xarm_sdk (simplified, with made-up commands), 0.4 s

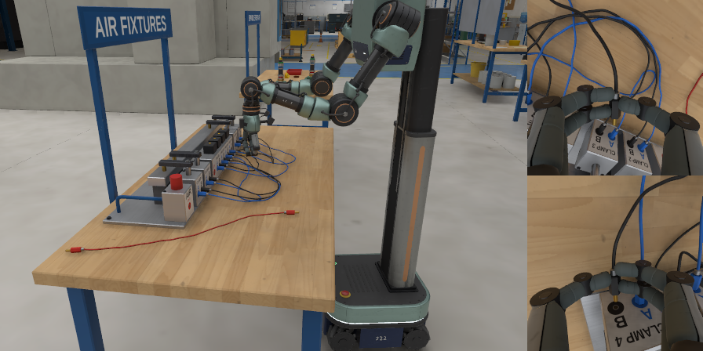R 545 -294 36, 5 24 -97, 18 95 25, 4, tips 0 -13 130, 12 7 131, -12 10 131. L 541 218 121, 0 0 -100, -29 96 0, 5, tips 0 12 129, 12 -9 130, -12 -11 130. Base. Camera 534 1594 584, -2 -93 -37, -100 3 -1
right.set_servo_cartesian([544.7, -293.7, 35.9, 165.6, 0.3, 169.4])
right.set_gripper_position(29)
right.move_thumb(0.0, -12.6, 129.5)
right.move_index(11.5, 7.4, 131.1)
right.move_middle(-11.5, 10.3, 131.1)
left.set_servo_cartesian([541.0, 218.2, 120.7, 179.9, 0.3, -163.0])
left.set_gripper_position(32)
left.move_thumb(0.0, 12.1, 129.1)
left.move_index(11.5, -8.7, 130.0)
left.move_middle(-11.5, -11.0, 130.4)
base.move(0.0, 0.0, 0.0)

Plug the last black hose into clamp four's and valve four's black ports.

right.set_servo_cartesian([546.6, -293.5, 36.0, 165.6, 0.0, 169.6])
right.set_gripper_position(0)
right.move_thumb(0.0, 12.0, 108.9)
right.move_index(11.5, -14.6, 114.9)
right.move_middle(-11.5, -12.5, 115.7)
left.set_servo_cartesian([540.3, 219.4, 120.0, 179.9, 0.3, -163.0])
left.set_gripper_position(0)
left.move_thumb(0.0, -10.1, 110.3)
left.move_index(11.5, 10.8, 115.8)
left.move_middle(-11.5, 10.0, 116.6)
base.move(0.0, 0.1, 0.0)
